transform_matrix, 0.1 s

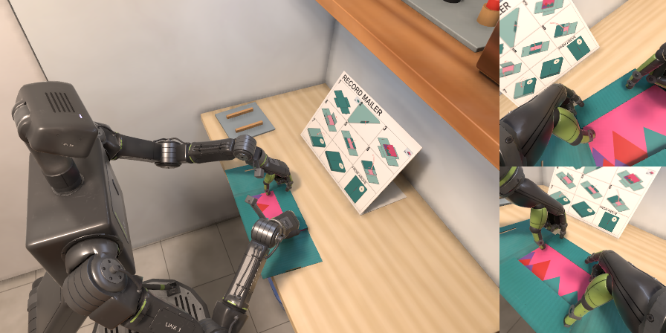R 525 -43 25, -6 37 -93, 98 22 2, 79, tips 15 -19 120, 17 107 123, 6 43 74, -10 40 66, -22 39 60. L 582 89 29, -1 -16 -99, -100 10 0, 35, tips 15 -11 125, 15 -79 126, 6 -44 75, -10 -40 66, -22 -39 60. Base. Camera 226 -638 1062, 22 63 -75, 94 -34 -1
right matrix: -0.208 0.976 -0.063 0.525 0.904 0.217 0.369 -0.043 0.374 0.020 -0.927 0.025; gripper: 0.079; thumb: 0.015 -0.019 0.120; index: 0.017 0.107 0.123; middle: 0.006 0.043 0.074; ring: -0.010 0.040 0.066; little: -0.022 0.039 0.060
left matrix: -0.098 -0.995 -0.011 0.582 -0.983 0.098 -0.156 0.089 0.156 -0.004 -0.988 0.029; gripper: 0.035; thumb: 0.015 -0.011 0.125; index: 0.015 -0.079 0.126; middle: 0.006 -0.044 0.075; ring: -0.010 -0.040 0.066; little: -0.022 -0.039 0.060
base: 0.000 0.000 0.000

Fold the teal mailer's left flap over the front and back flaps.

right matrix: -0.208 0.976 -0.063 0.526 0.904 0.217 0.369 -0.044 0.374 0.020 -0.927 0.024; thumb: 0.015 -0.018 0.121; little: -0.021 0.039 0.060
left matrix: -0.093 -0.995 -0.038 0.582 -0.984 0.098 -0.151 0.090 0.154 0.023 -0.988 0.018; gripper: 0.041; thumb: 0.016 -0.011 0.125; index: 0.015 -0.091 0.126; ring: -0.010 -0.040 0.067; little: -0.021 -0.039 0.060
